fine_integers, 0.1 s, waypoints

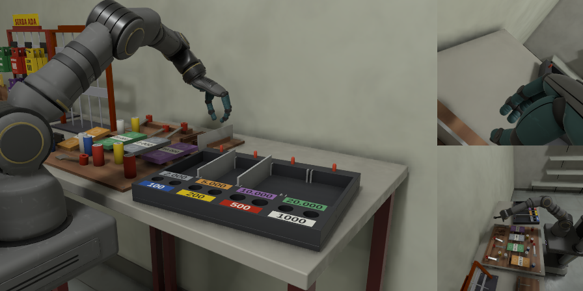R 597 -7 89, 16 -1 -99, 5 -100 2, 18, tips 12 24 105, 18 55 105, 3 55 105. Base. Camera -228 -644 324, 76 59 -29, 61 -79 -1
59696,-657,8919,31186,871,2491,1849,1237,2363,10469,1781,5477,10530,331,5468,10506,0,0,0

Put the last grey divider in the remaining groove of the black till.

61863,2210,7164,31145,964,2622,1819,1255,2372,10471,1776,5468,10463,334,5462,10503,1,-13,-1
